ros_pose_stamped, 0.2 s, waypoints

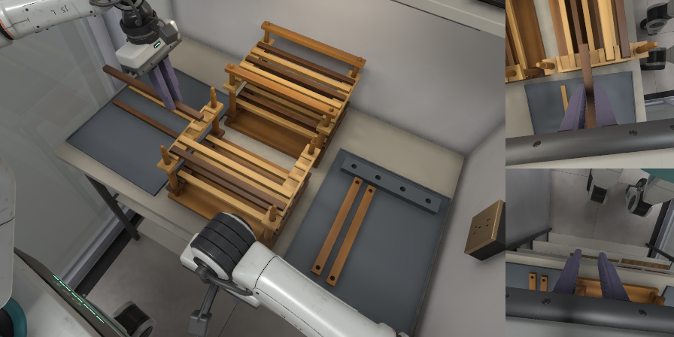R 301 -131 187, 0 0 -100, -13 99 0, 31. L 545 222 232, 1 -21 -98, -100 -9 0, 15. Base. Camera 205 -225 846, 43 27 -86, 59 -81 4
right_pose: {position: {x: 0.3007, y: -0.1311, z: 0.1868}, orientation: {x: -0.068, y: 0.998, z: 0.001, w: 0.002}}
right_gripper: {position: 0.0308}
left_pose: {position: {x: 0.5451, y: 0.2222, z: 0.2316}, orientation: {x: 0.735, y: -0.670, z: 0.076, w: 0.072}}
left_gripper: {position: 0.0148}
base: {forward: 0.0000, left: 0.0000, turn_left: 0.000}

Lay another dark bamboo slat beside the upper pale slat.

right_pose: {position: {x: 0.3006, y: -0.1310, z: 0.1866}, orientation: {x: -0.068, y: 0.998, z: 0.001, w: 0.002}}
left_pose: {position: {x: 0.5506, y: 0.1703, z: 0.2326}, orientation: {x: 0.735, y: -0.669, z: 0.079, w: 0.071}}
left_gripper: {position: 0.0000}
